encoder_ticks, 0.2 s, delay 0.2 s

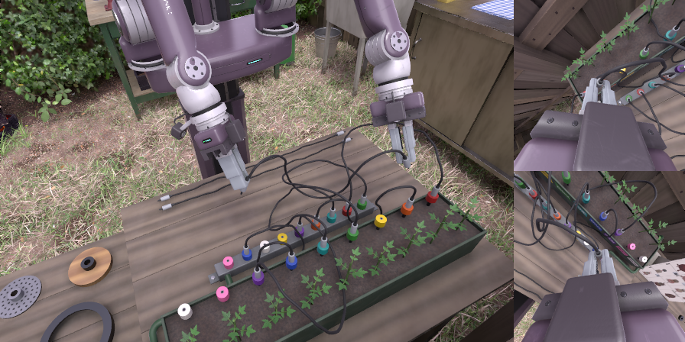R joints -5 9 48 93 -99 -6 50, 510 -127 262, 48 14 -87, 75 -59 31, 11. L joints 5 19 54 69 -96 -8 43, 605 206 256, 61 -8 -79, -62 -66 -41, 11. Torso joints 875. Base. Camera 920 -247 706, -66 25 -70, 42 91 -6
1992,2145,2600,3101,924,1980,2613,11,2105,2259,2659,2838,961,1958,2541,11,875,0,0,2048

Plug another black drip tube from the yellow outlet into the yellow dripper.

1973,2195,2820,2852,1247,1859,2429,0,2104,2381,2640,2744,1012,1847,2647,0,870,0,0,2048
